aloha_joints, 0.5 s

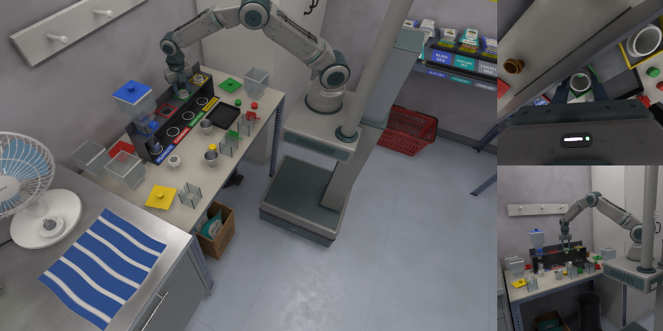R joints -27 48 -11 74 10 58 47, 646 216 150, 0 0 -100, -53 -85 0, 41. Torso joints 550. Base. Camera -49 995 940, 26 -54 -80, -90 -43 0
[-0.468, 0.846, -0.195, 1.291, 0.167, 1.018, 0.813, 0.37, 0.550, 0.000, 0.000, 0.000]

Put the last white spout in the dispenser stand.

[-0.546, 0.768, -0.190, 1.324, 0.145, 1.061, 0.852, 0.45, 0.550, 0.000, 0.000, 0.000]
